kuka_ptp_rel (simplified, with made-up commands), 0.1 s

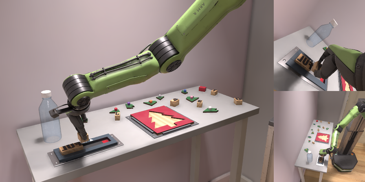R joints 10 39 67 -94 87, 355 -572 68, -23 3 -97, -25 -97 3, 18, tips 15 22 124, 15 67 126, 7 45 63, -10 43 56. Torso joints 887. Base. Camera 777 133 491, -66 -68 -33, -71 70 -3

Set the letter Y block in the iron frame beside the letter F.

PTP_REL {A1 0.58, A2 -0.27, A3 -0.63, A4 0.12, A5 -0.29}
GRIP(3.1)
SET_base({forward -0.7, left 0.0, turn_left -0.08})
